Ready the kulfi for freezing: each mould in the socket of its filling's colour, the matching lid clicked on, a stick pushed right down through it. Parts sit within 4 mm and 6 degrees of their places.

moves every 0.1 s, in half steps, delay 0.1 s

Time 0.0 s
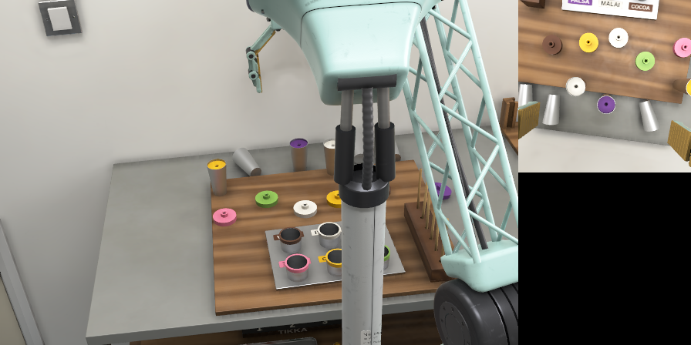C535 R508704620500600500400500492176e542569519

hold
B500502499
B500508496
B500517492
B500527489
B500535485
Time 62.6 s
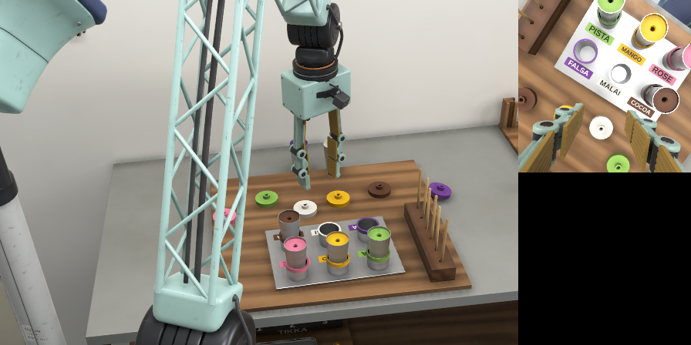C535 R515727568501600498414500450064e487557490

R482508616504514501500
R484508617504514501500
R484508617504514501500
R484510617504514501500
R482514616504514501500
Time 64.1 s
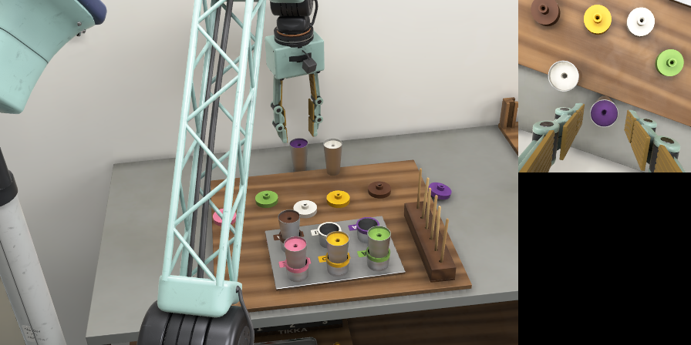C535 R506735623500600500404500471064e486582529

R502546501
R500538500501500498478
R500524500
R500514500
hold
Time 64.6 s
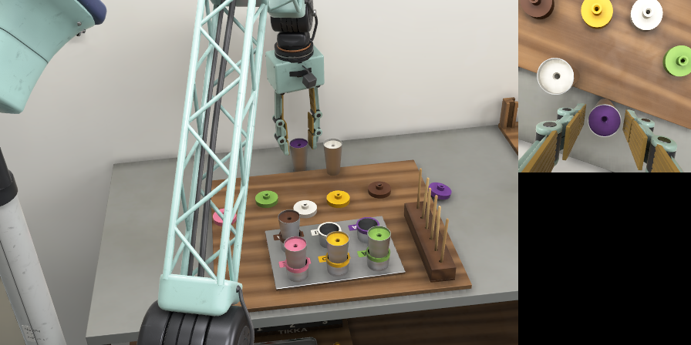C535 R506744623500600500404500471053e486586533

hold
hold
R500500500500500500496
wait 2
R501474498
R504448491
R514432463500502500500
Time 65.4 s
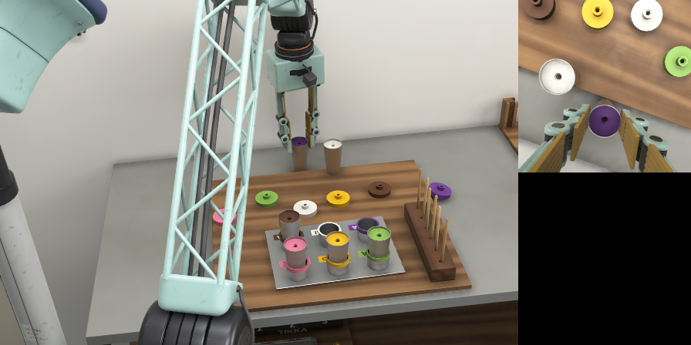C535 R506741623500600500404500471045e486585532

R527440440500504500500
R538456418499506502500
R543472410
R544486403496504502500
R544492403496506499500
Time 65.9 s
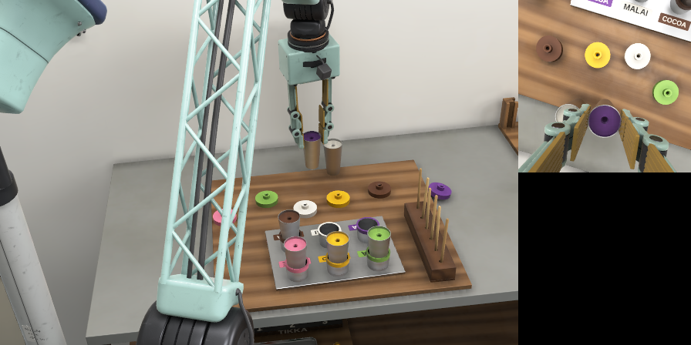C535 R515729605500600502403500474045e489573516

R544494403496506499500
R544494406496504499500
R544494403496504499500
R544494406496506499500
R544494403496506499500
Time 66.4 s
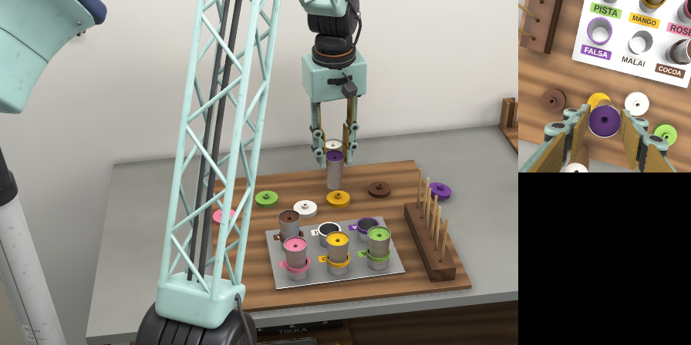C535 R526728580499600502402500479045e494563500

R544494403496504499500
R543496405496504499500
R541496411497504498500
R533496428497504498500
R525496446
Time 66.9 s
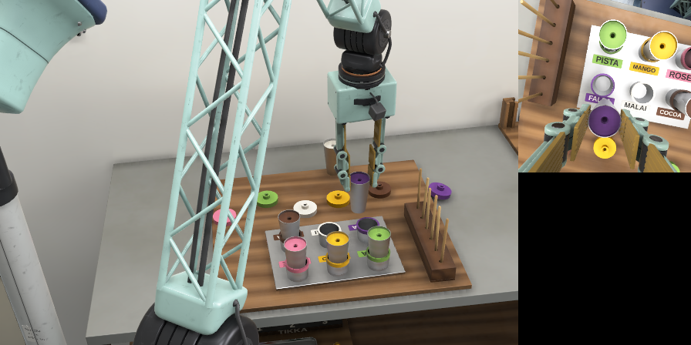C535 R537726556499600502402500483045e498557485

R516498472496502499500
hold
R500500500
hold
hold
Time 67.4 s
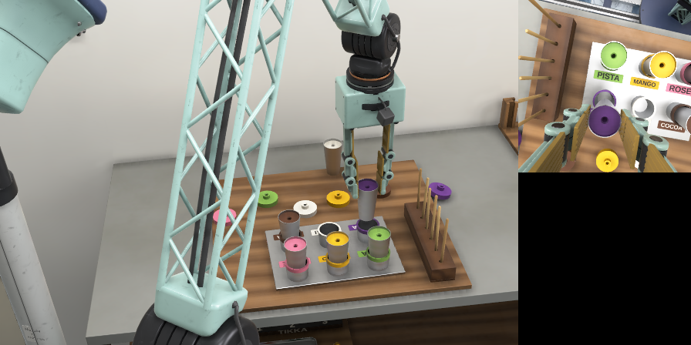C535 R540726551500600500401500484045e499555481

hold
R504506495
R504512491
R504522491
R502530497
R502542501
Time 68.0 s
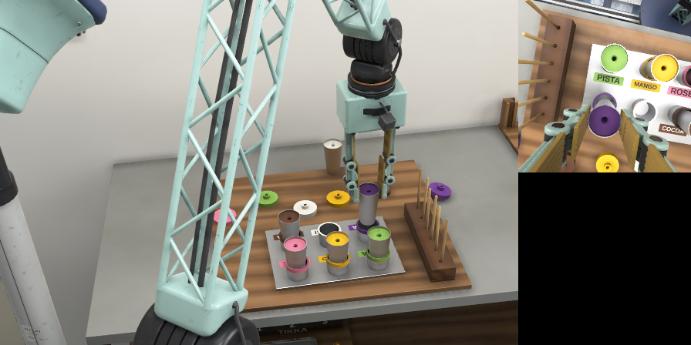C535 R540729549500600500401500484045e500556482

R499548502498500499500
R500542500
R498528499
R498512499
R500502500
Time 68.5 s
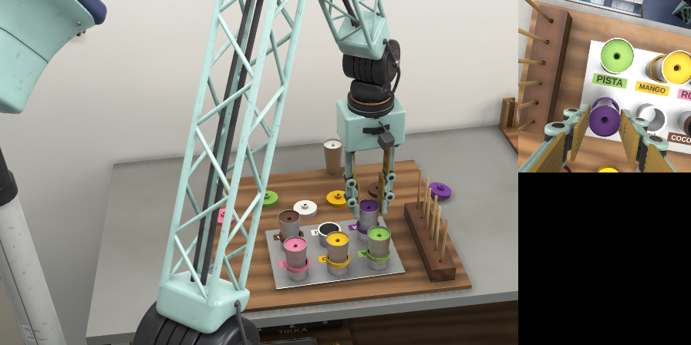C535 R540739549500600499401500484045e504560489

hold
hold
R500502500500500500516
hold
hold
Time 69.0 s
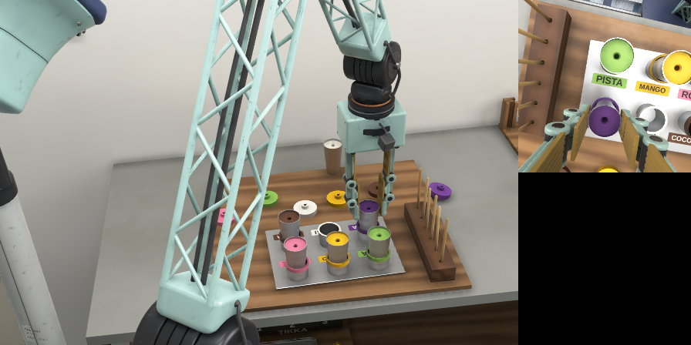C535 R540739549500600500401500484045e504560489

hold
hold
hold
R500484500
R500458500
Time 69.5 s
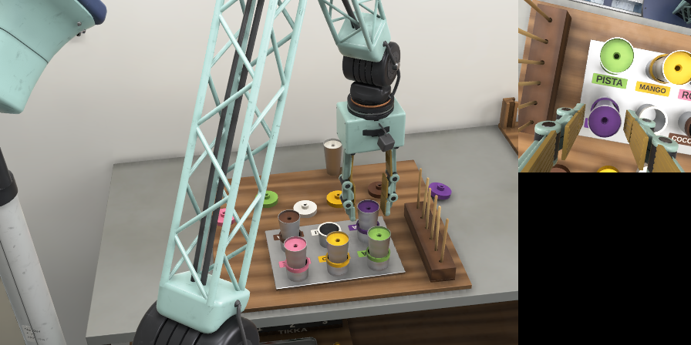C535 R540740549500600500401500484061e504560489

R497436515500500500503
R492430538500502500500
R486444569
R481470590499502502500
R480498605499504502500
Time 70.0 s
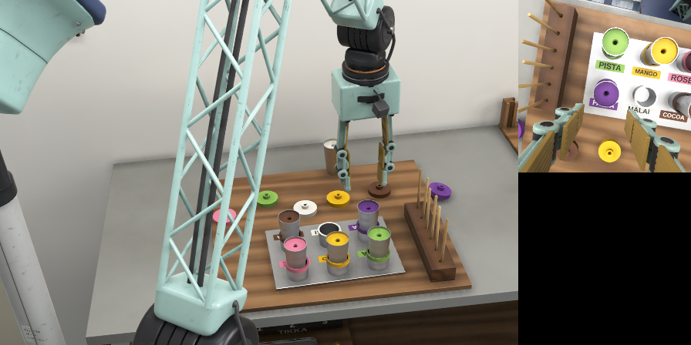C535 R538724559500600500401500485064e498556484

R479512606500504500500
R479514606503504500500
R479518606503504500500
R479518606504504501500
R479518606504504501500
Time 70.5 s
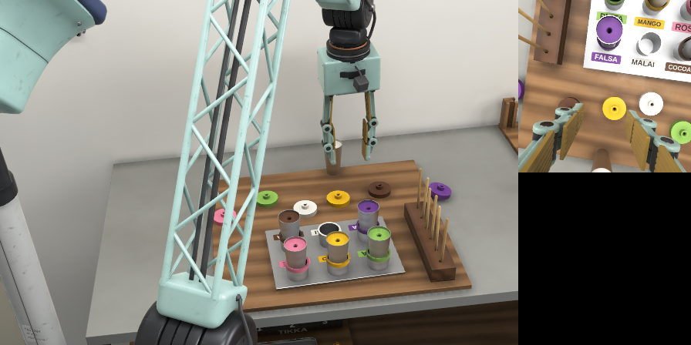C535 R533727586501600498401500489064e497565502

R479518606504504501500
R479520603
R481518590504502501500
R485512571504502501500
R490508547
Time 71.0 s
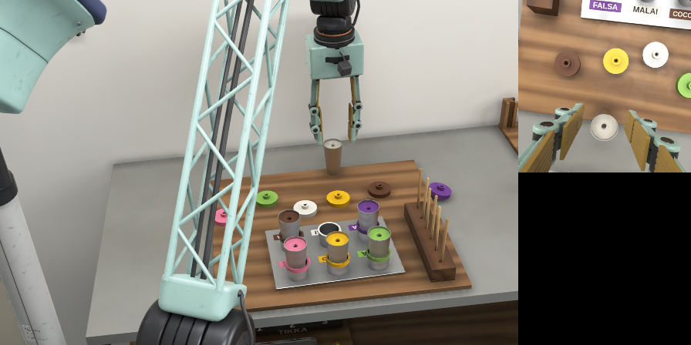C535 R528731611500600498400500492064e497578520

hold
R499504504
hold
hold
R500518500
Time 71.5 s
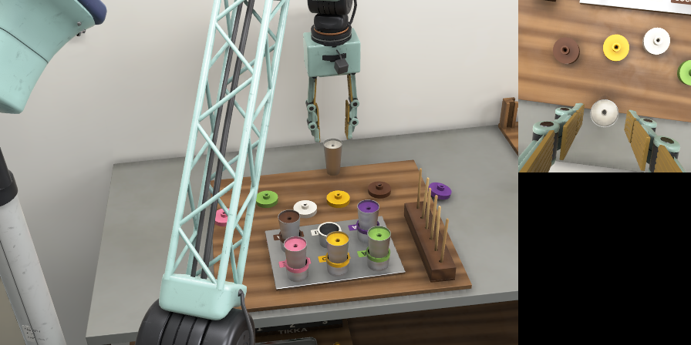C535 R527732616500600500400500492064e496580524

R500536500
R502546501
R500536500500502500478
R500524500
R500514500
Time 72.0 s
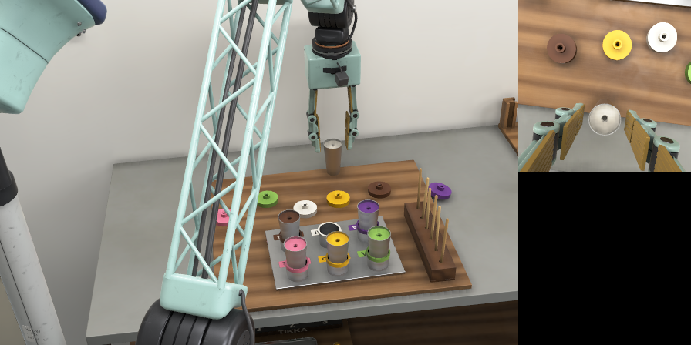C535 R527740616500600500400500493059e497583527

hold
hold
hold
hold
R498474489500496500500
R496450475500492500500
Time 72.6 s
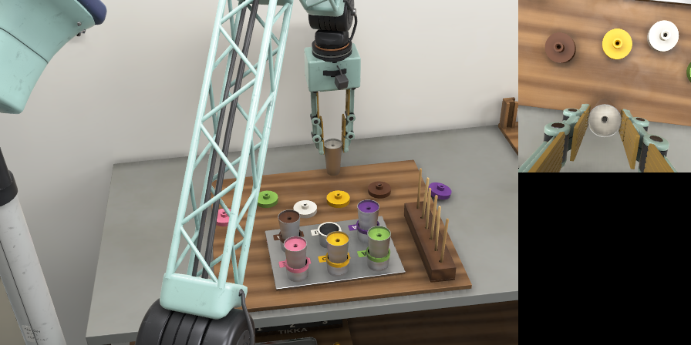C535 R527741616500600500400500493045e498584527

R492440440501484498500
R489456413500476500500
R486470391497470500500
R486480388497468500500
R484490387494468501500
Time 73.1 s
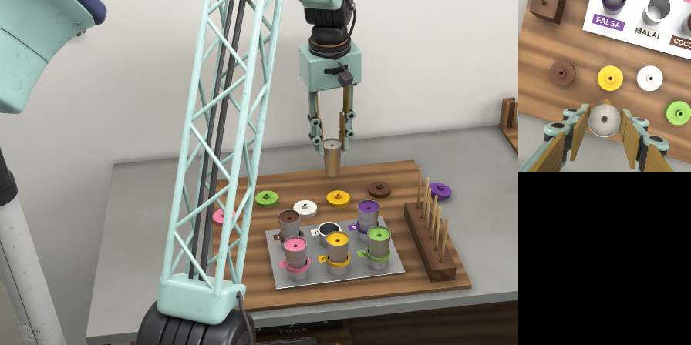C535 R524730596501600502404501473045e494570511

R485490385494470501500
R485492385494470501500
R485490385494468501500
R484490389494468501500
R485492392494470501500
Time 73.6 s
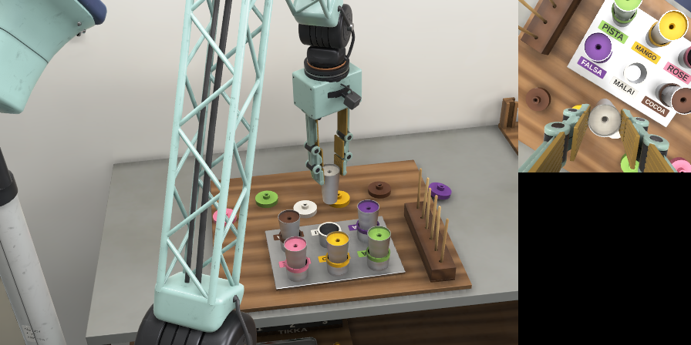C535 R521727566501600502415502447045e490558491

R489494410494476501500
R492496432494482501500
R496496465494490501500
hold
hold
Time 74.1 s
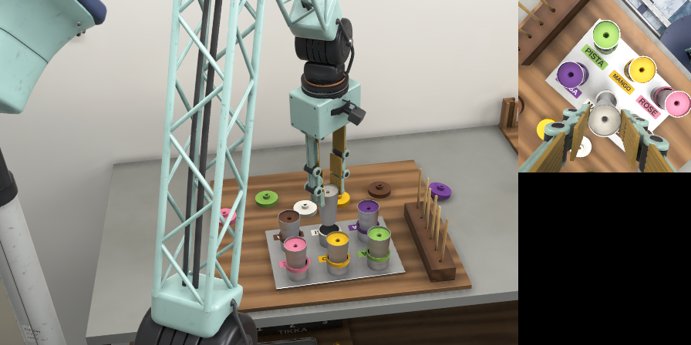C535 R519726548500600501425501433045e487551477

hold
R500500500
hold
R501504496
R502510491
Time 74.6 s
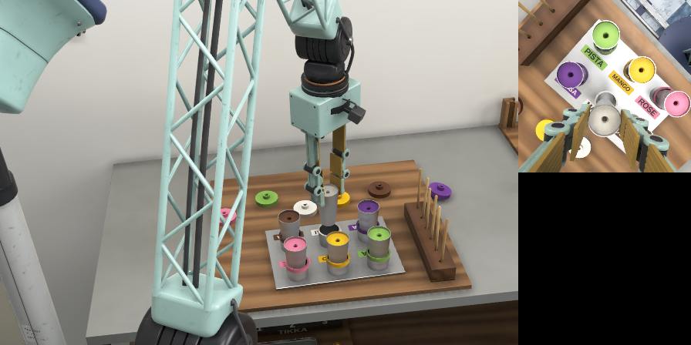C535 R519726548500600500425500433045e488552478

R503520492
R501528496
R500536500
R500544500
R500544500
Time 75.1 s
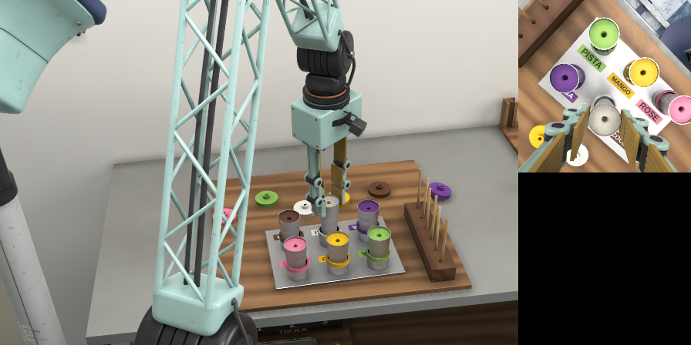C535 R519733547500600500425500434045e490553481

R500536500
R500520500
hold
hold
R500504500500500500515
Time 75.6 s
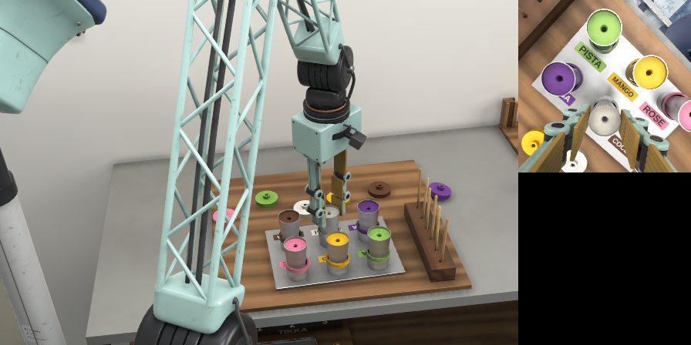C535 R519739547500600500425500434045e492556487

hold
hold
hold
hold
hold
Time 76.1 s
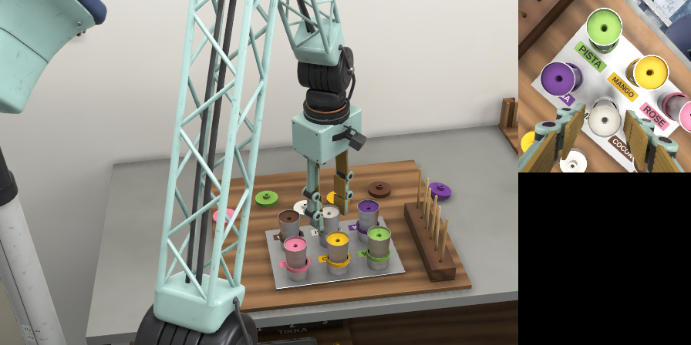C535 R519740547500600500425500434061e492557488

R500494500
R500470500
R498442503500500500475
R484422518500508500500
R468426541500516500500
R449466562499526502500
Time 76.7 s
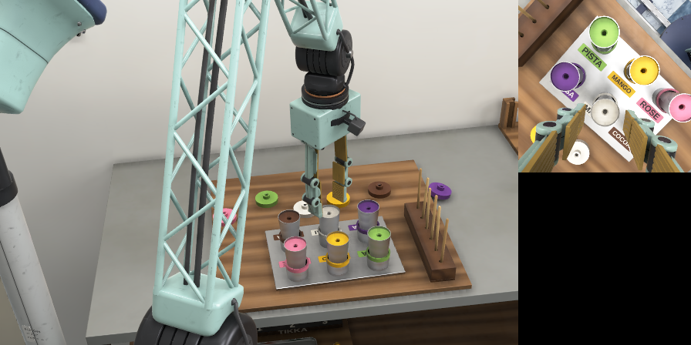C535 R518729548500600501424501435054e488553480

R439510577499532502500
R435544586499532502500
R434552583502532501500
R435558581502532501500
R435558579503532502500
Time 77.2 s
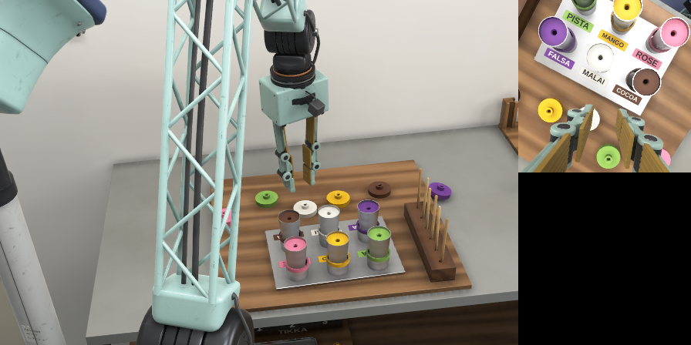C535 R503731567501600499410501457036e482557493

R436556577503532502500
R441554573503530502500
R450546565505526504500
R462536549505520504500
R479518525
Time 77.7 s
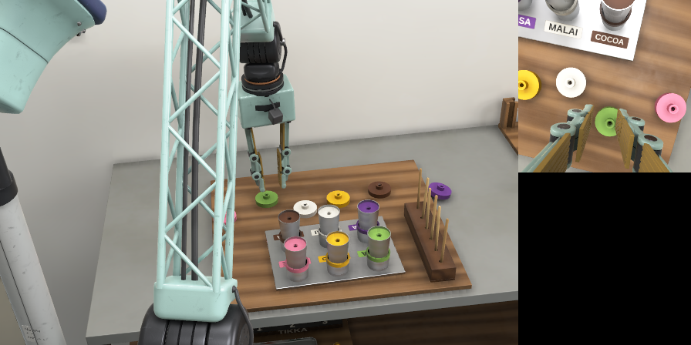C535 R488745586501600498401501483036e476569513

R493508510
hold
hold
R500516500
R500528500500502500500
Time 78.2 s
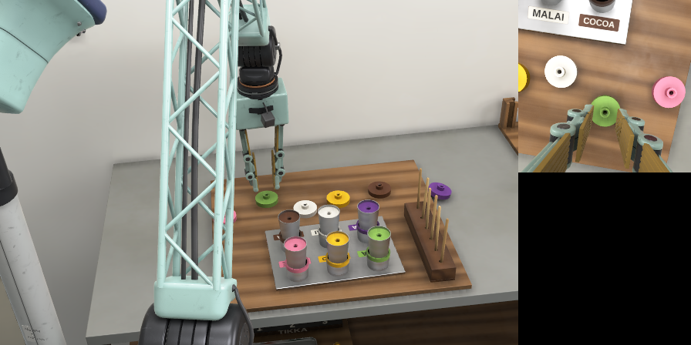C535 R485747589500600500401500488036e475570516

R499536502
R498528499500500500477
R500520500
R500510500
R500502500
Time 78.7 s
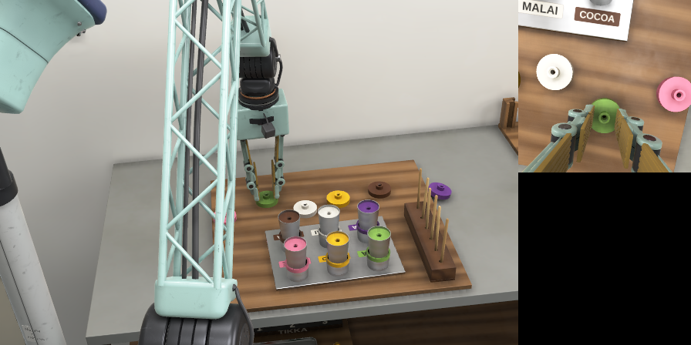C535 R485754589500600499401500488028e476574521

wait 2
R500500500500500500497
R500502500500500500497
R500500500500500500497
R500500500500500500497
R500500500500500500497
R502486497500500500497
R509460492500500500497
R523438475500500500497
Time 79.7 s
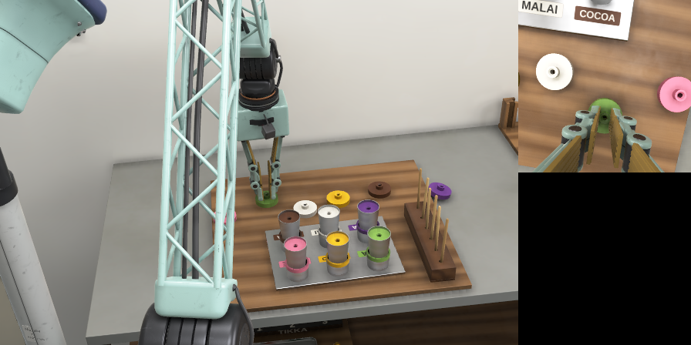C535 R485754589500600500401500488015e476574520

R544432453500500500497
R559438437
R568446428
R573456424498500499497
R574460423497500498497
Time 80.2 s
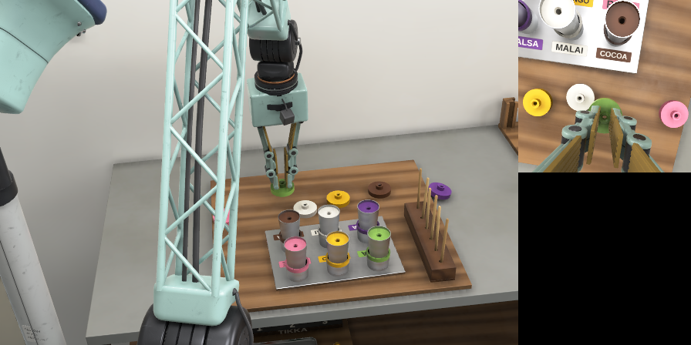C535 R497738577499600502401499488015e481562502

R574460423
R573460424494500498497
R571458423
R571460423497500498497
R575462421
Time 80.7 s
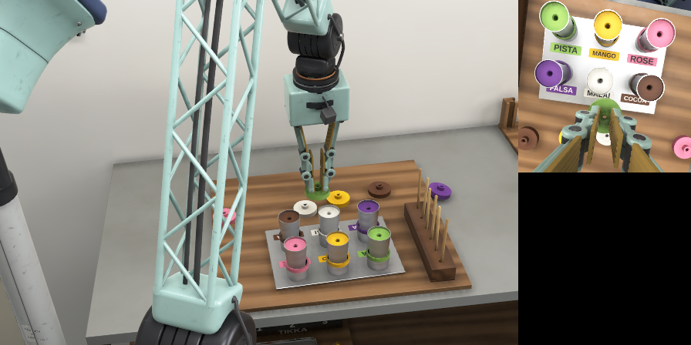C535 R516727557499600502401499488015e488554483

R576466420
R576478420495502496497
R575494421495500496497
R566514434
R547532453495500496500
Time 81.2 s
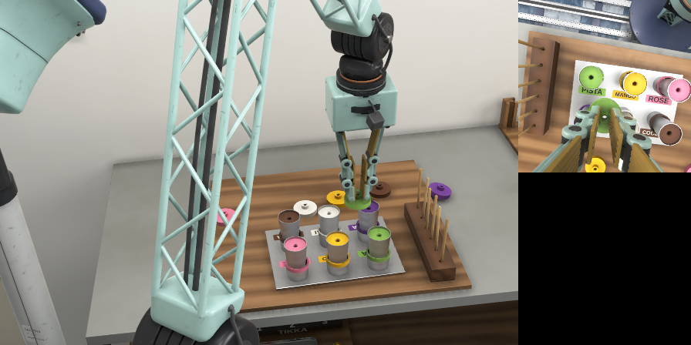C535 R535720536499600502401499488015e492549467

R527534473
hold
R502504497497500498497
R500500500498500499497
hold
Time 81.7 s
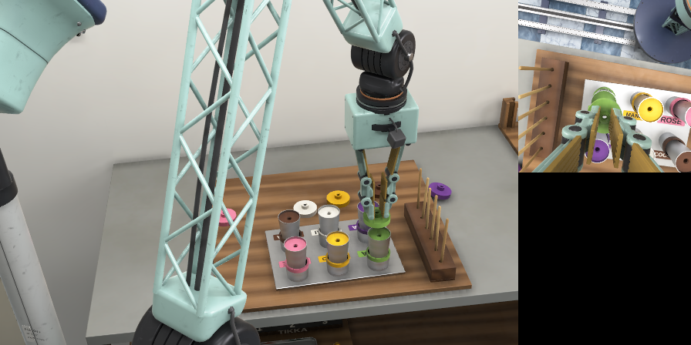C535 R542725530499600500401499488015e497550468

hold
R504514491
R507526480500500500497
R505528484
R502522494
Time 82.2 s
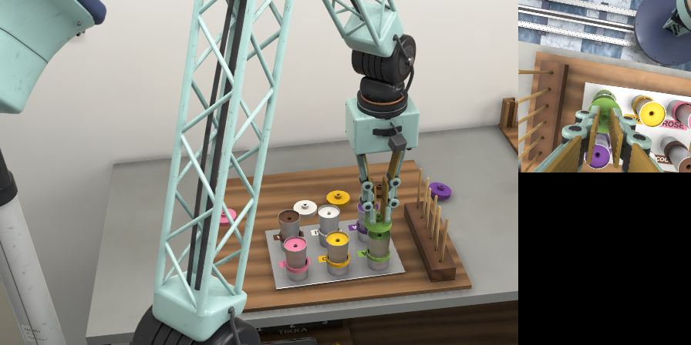C535 R543727528500600500401500488015e499551469

R500522500498500499497
R500524500
R500524500
R500524500501500498497
R500524500501500498497
